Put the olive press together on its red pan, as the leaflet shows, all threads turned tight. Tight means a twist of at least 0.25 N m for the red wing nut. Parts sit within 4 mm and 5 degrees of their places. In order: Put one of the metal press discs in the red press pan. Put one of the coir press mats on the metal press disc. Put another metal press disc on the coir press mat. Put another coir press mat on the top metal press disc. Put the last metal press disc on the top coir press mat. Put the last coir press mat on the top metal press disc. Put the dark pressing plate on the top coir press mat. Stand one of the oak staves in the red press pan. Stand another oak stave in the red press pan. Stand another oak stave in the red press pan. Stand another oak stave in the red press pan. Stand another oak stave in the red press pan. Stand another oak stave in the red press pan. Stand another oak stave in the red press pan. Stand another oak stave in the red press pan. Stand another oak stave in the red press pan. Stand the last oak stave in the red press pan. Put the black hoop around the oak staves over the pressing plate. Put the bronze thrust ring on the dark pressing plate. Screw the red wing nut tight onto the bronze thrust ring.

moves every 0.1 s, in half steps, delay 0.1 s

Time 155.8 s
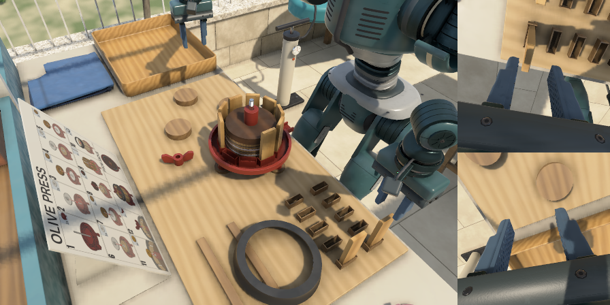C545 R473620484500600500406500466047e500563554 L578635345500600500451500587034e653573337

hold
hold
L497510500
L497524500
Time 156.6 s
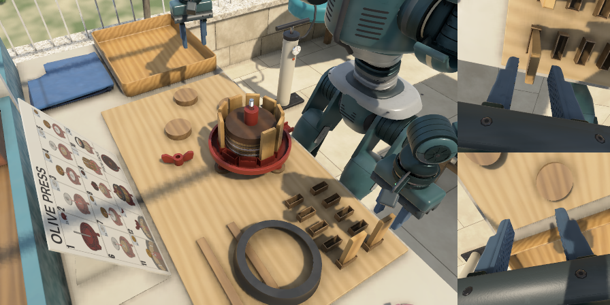C545 R473620484500600500406500466047e500563554 L578644345500600500451500587034e651573336

hold
L500504500
hold
L500500500500500500466
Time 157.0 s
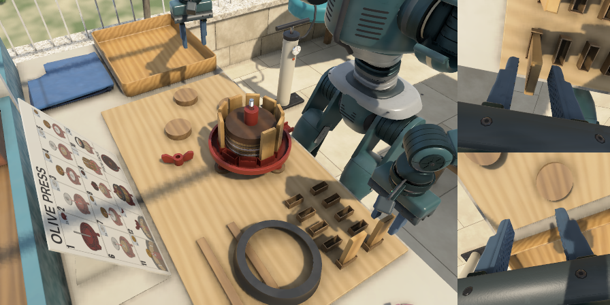C545 R473620484500600500406500466047e500563554 L578646345500600500451500587034e651574336

hold
hold
hold
hold
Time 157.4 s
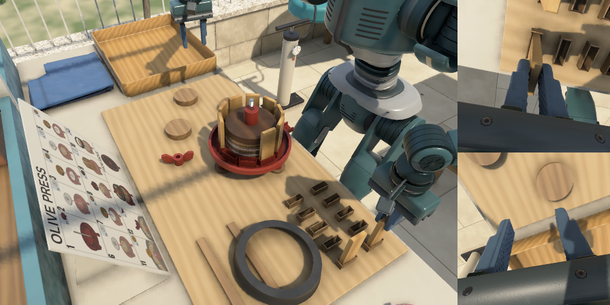C545 R473620484500600500406500466047e500563554 L578646345500600500451500587009e651574336

hold
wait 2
L499488501
L497474503500502500500
L487452507500508500500
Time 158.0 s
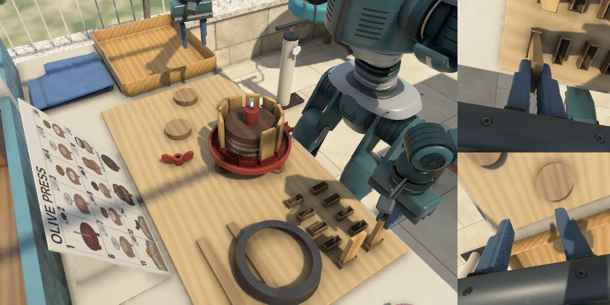C545 R473620484500600500406500466047e500563554 L578644345500600499452501588009e651573336

L473434515501516501500
L452428528500524500500e452474483
L436434538500528500500e425460475
L418452547500528500500
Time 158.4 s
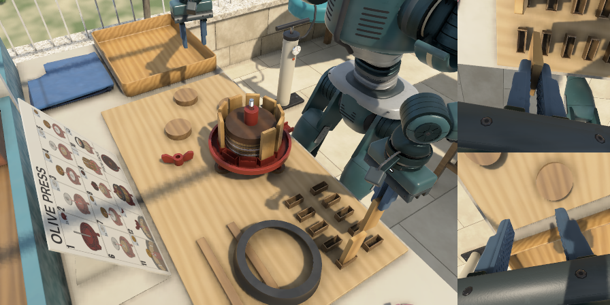C545 R473620484500600500406500466047e500563554 L569630350500600499466501594009e642568332

L408472552500526500500
L402488557500522500500
L398494559501520501500
L398496559501520501500
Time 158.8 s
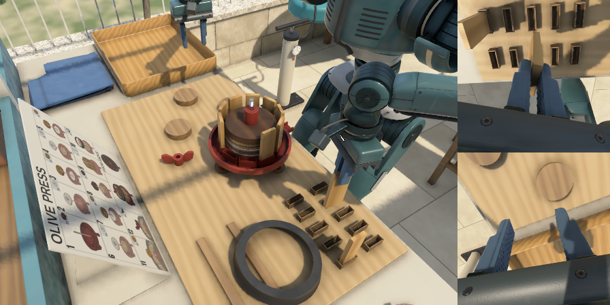C545 R473620484500600500406500466047e500563554 L550626361501600499482501598009e617560329

L398496559501522501500e374476520
L399496560500522500500
L398494559501520501500
L401494559501520501500
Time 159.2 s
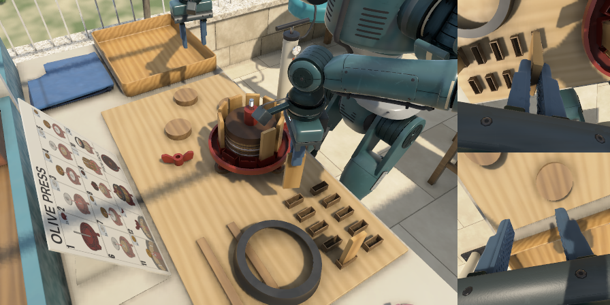C545 R473620484500600500406500466047e500563554 L529626374501600500497500600009e591557335

L403496559500520503500
L420498559499518501500
L440502559500514500500
L468504556
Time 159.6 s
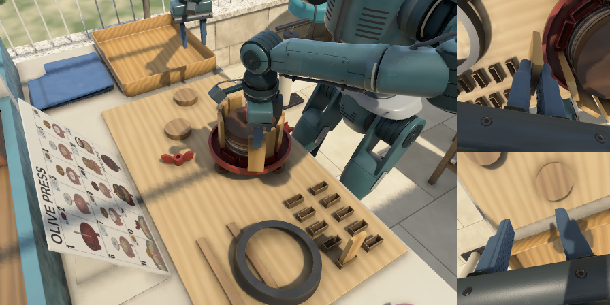C545 R473620484500600500406500466047e500563554 L512625386501600500510500600009e573557344

L491506554e469496525
L502506542e484490515
L503504528e490496510
L501502513
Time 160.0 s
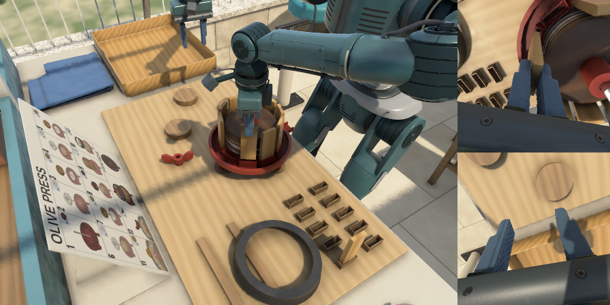C545 R473620484500600500406500466047e500563554 L511626395500600500510500599009e568556348

hold
hold
L500504500500502500500
L500510500
L500516500
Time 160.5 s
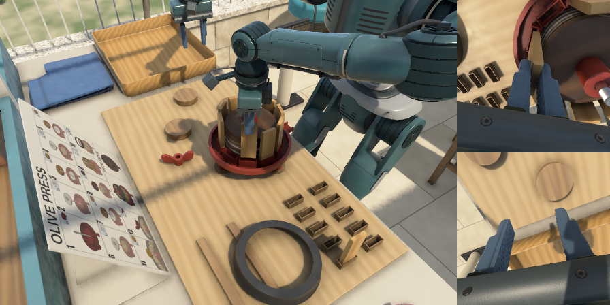C545 R473620484500600500406500466047e500563554 L511627396501600500511500599009e568557349

L500520500
L500524500
L500524500
L500524500
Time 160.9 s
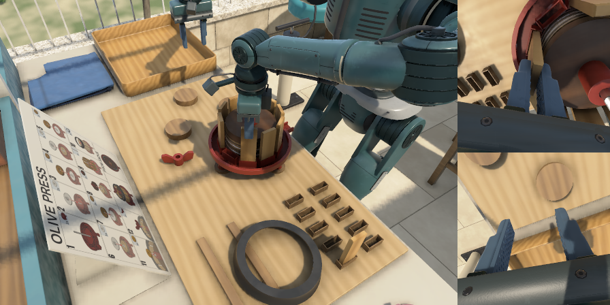C545 R473620484500600500406500466047e500563554 L511631396501600500511500599009e567560349

L500518500
L500510500
L500504500
hold
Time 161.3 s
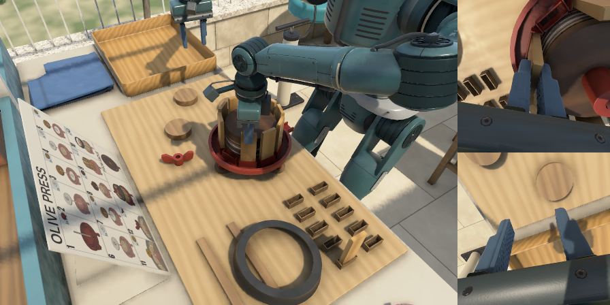C545 R473620484500600500406500466047e500563554 L511634396500600500511500599009e567561349

hold
L500500500
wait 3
L500500500500500500517
hold
hold
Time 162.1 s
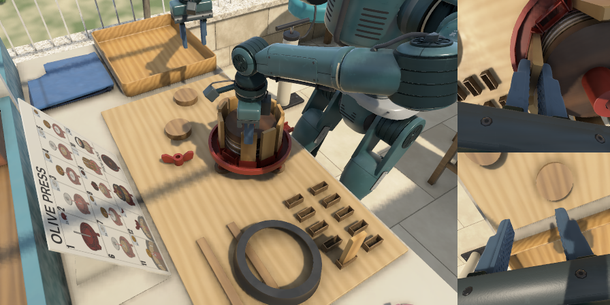C545 R473620484500600500406500466047e500563554 L511634396501600500511500599019e567561349

hold
hold
hold
L500486500
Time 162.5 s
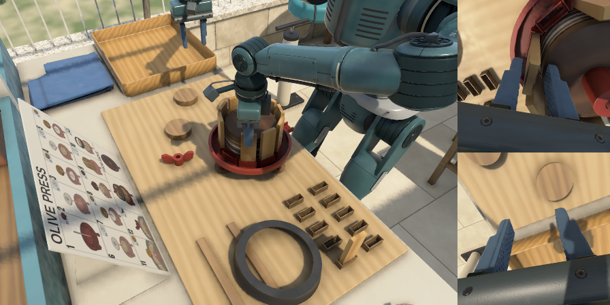C545 R473620484500600500406500466047e500563554 L511634396501600500511500599026e567561349

L504472496
L514458483500494500500
L529458466500488500508
L546472441500480500500
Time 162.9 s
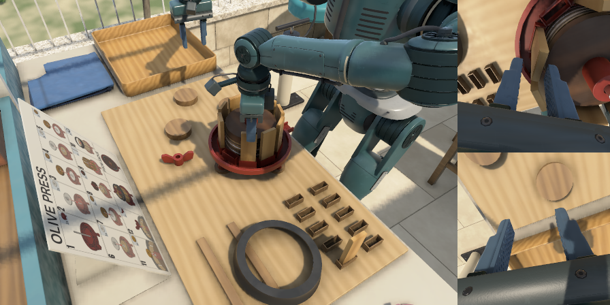C545 R473620484500600500406500466047e500563554 L514627392500600500507500600028e571557346

L563494424500476500500
L571510413500474500500
L573516412500474500500
L571520413500474500500e598512460
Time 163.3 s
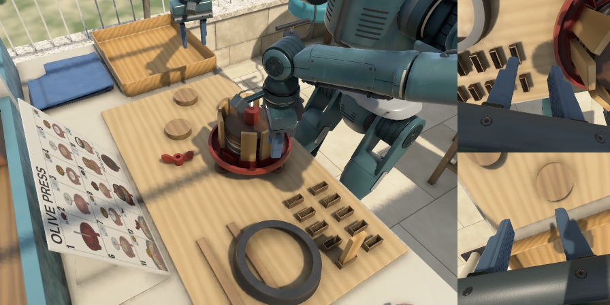C545 R473620484500600500406500466047e500564554 L528627375500600500490500599034e590558335

L571520413500474500500e602512467
L573518412500474500500e602514475
L573518412499476499500e601516482
L574520413499476499500
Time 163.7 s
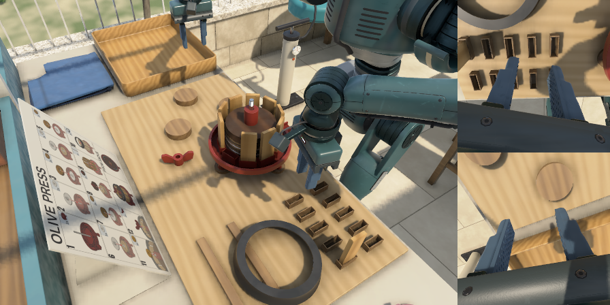C545 R473620484500600500406500466047e500564554 L542631357499600500471500596034e611561329

L573520414499476499500
L570518417500476500500
L566516421500476500500
L550512440500482500500
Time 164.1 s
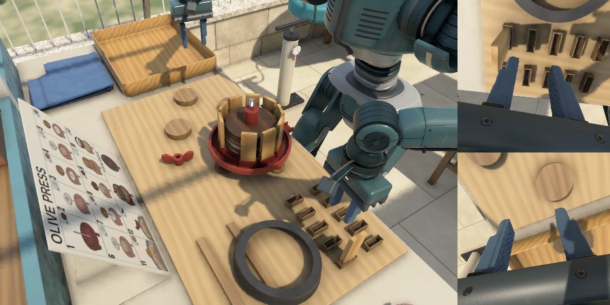C545 R473620484500600500406500466047e500564554 L557635340499600500455499589034e631566330

L531508461499488499500
L514504480
hold
hold
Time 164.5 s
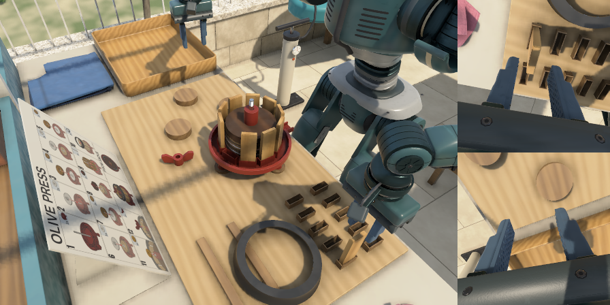C545 R473620484500600500406500466047e500564554 L561636335500600500450500587034e635568330

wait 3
L499512501
L499524501500502500500
L501540501
L500546500500502500500
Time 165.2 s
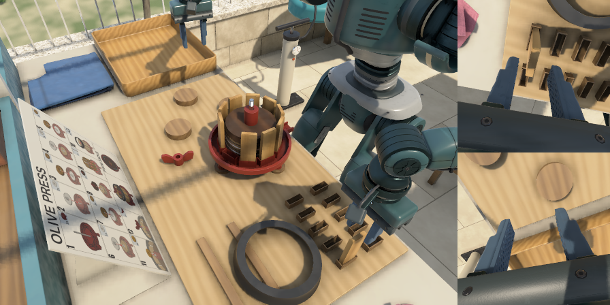C545 R473620484500600500406500466047e500564554 L561639335500600500451500587034e634569330

L500540500
L500526500
Le494494500
hold
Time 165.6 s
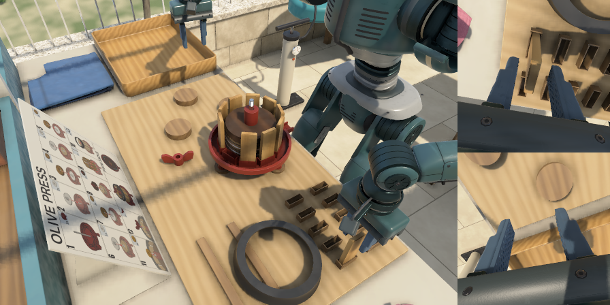C545 R473620484500600500406500466047e500563554 L561647335500600500452500588034e633569330

hold
L500500500501500499466
hold
L500500500500500500500
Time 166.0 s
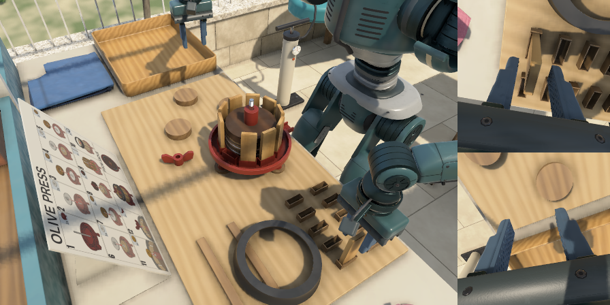C545 R473620484500600500406500466047e500563554 L561646335500600500452500588028e632569330

hold
hold
hold
hold
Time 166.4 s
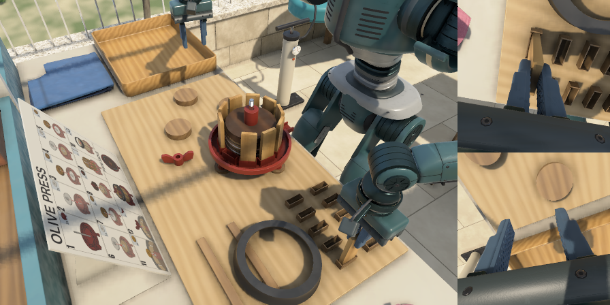C545 R473620484500600500406500466047e500563554 L561646335500600500452500588009e632569330

hold
L499490501
L497476503500504500500
L489452511500516500500
L476434521501530501500
L459428535503546500500
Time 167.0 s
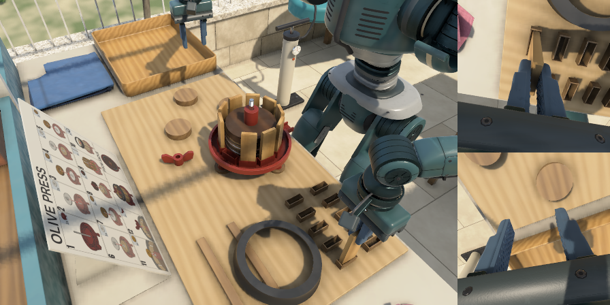C545 R473620484500600500406500466047e500563554 L560640336500600499458501591009e632567330

L444432546501556499500
L430452557500554500500
L420472567501548501500e408470501
L415488573501542501500e395472508
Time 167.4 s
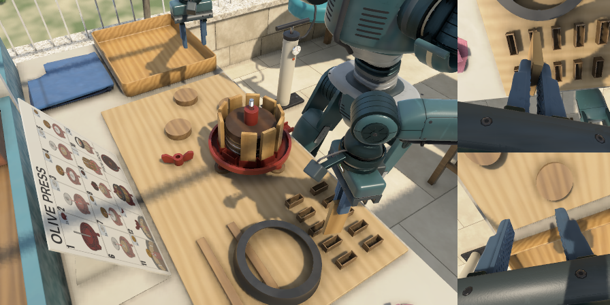C545 R473620484500600500406500466047e500563554 L548628346500600500494500600009e617561329

L412492573500538500500
L412496573500536500500
L410496574501536501500
L410496574501536501500
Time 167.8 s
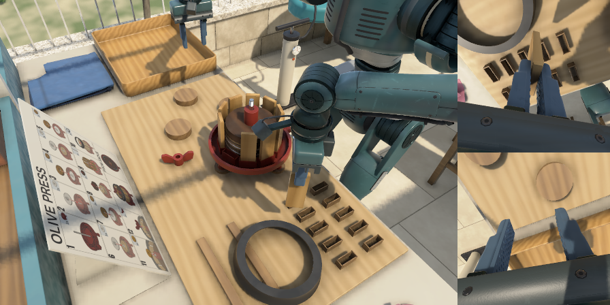C545 R473620484500600500406500466047e500564554 L530626362501600500521500598009e595558333

L412496576501536501500
L412496576500536500500e402494551
L413496574499536501500
L413496574500536503500
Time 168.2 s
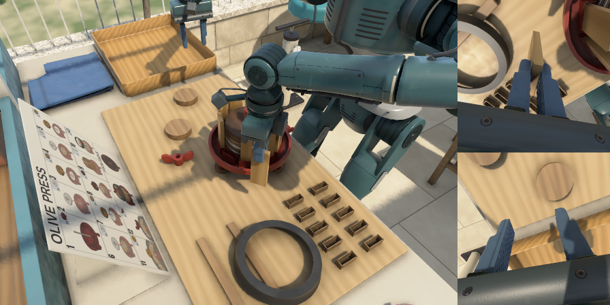C545 R473620484500600500406500466047e500563554 L511626377501600500546500589009e574557344

L417496573501534501500
L439498566500528500500
L466500562500520500500
L498506552500512503500
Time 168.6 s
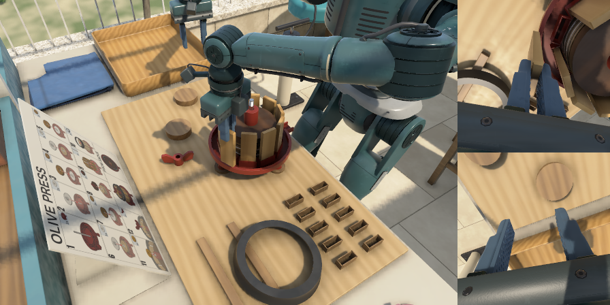C545 R473620484500600500406500466047e500563554 L496625392501600500565500576009e560559356

L519506543
L525506528
L518504519
L510502510501500499500
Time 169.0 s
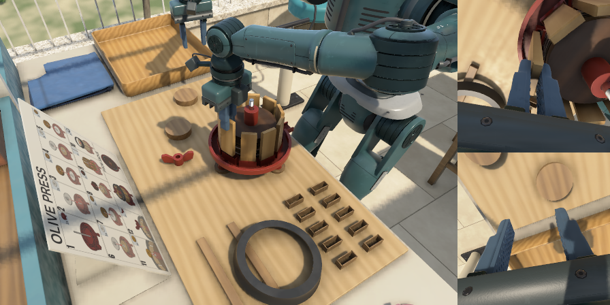C545 R473620484500600500406500466047e500563554 L500626400499600500567501574009e560559356

hold
hold
hold
L499504499
L497508497
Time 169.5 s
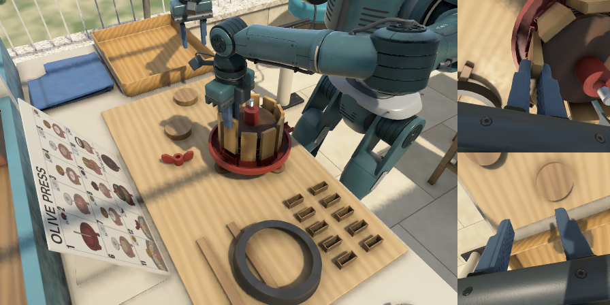C545 R473620484500600500406500466047e500563554 L500626401500600500567500574009e560559356

L499514496
L500518497
L501524499
L500526500
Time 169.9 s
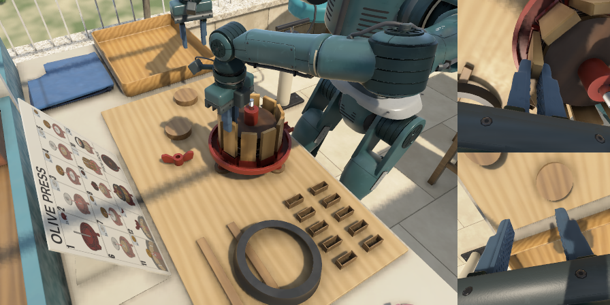C545 R473620484500600500406500466047e500563554 L500630400500600501567500574009e559561356

L500526500
L500520500
hold
hold
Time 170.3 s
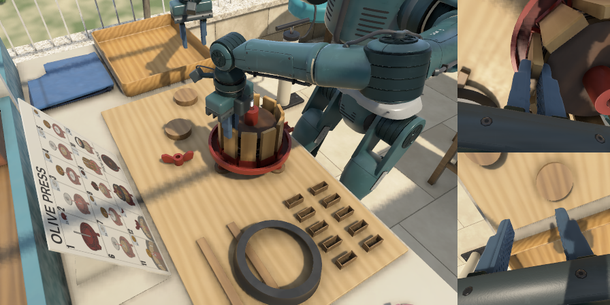C545 R473620484500600500406500466047e500563554 L500634400500600500567500574009e559563356

hold
L500504500500500500517
hold
L500502500
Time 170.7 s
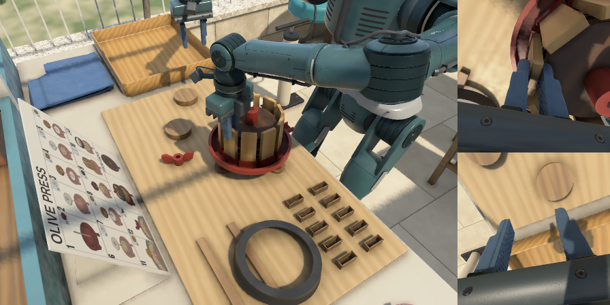C545 R473620484500600500406500466047e500563554 L500635400500600500567500574021e559563356

hold
hold
hold
L500486500
L501470496
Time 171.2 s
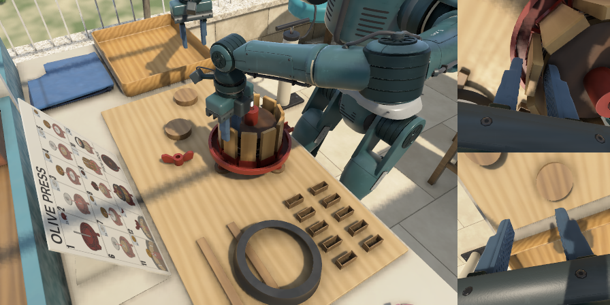C545 R473620484500600500406500466047e500563554 L500634400500600500567500574026e559563356

L507456482497494500500
L514454463496484501514e526466480
L523472438493474504500e540470466
L532494415491466506500e551484455
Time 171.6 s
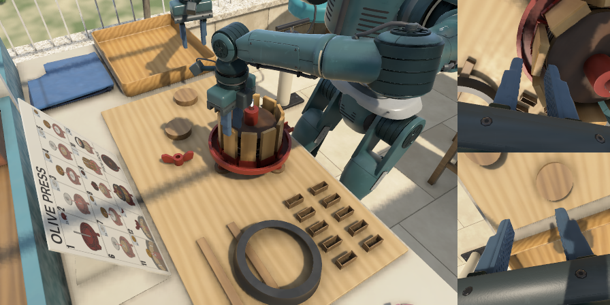C545 R473620484500600500406500466047e500563554 L502626395499600498562502579033e564557352

L536514403490462504500e557494452
L538524398490460504500e557500455
L538528398490462504500e557504458
L539530400490462504500e555508462
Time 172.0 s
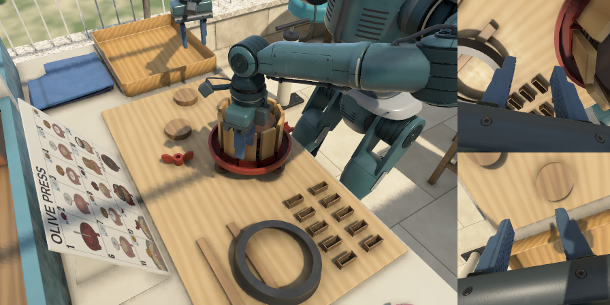C545 R473620484500600500406500466047e500563554 L509629375497600491538510592040e576557342

L539534400490462504500e554510467
L539532400489462506500
L539532400489462506500
L539532400491462506500
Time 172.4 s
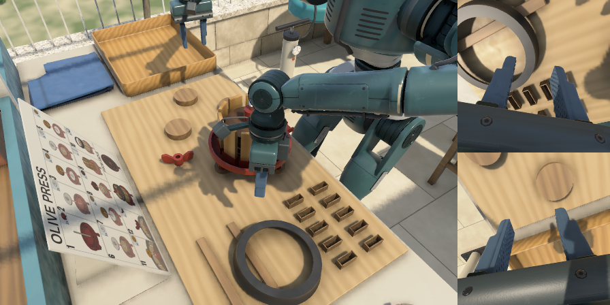C545 R473620484500600500406500466047e500564554 L517635354497598483511517598040e587559336

L539532400491462506500
L542532400490462504500
L540532401490464504500
L538532407490466504500e527512490
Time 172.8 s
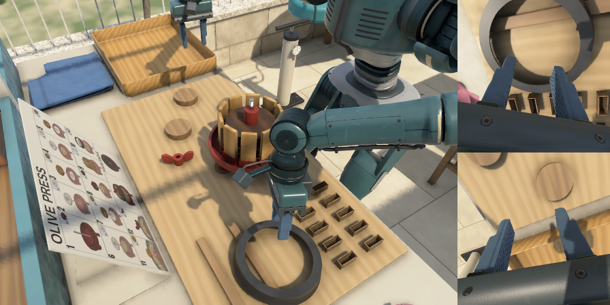C545 R473620484500600500406500466047e500564554 L526642334499597476484523596040e596564332

L529538421490472504500
L520540441494480503500
L513536465497490503500
L504524484499496501500
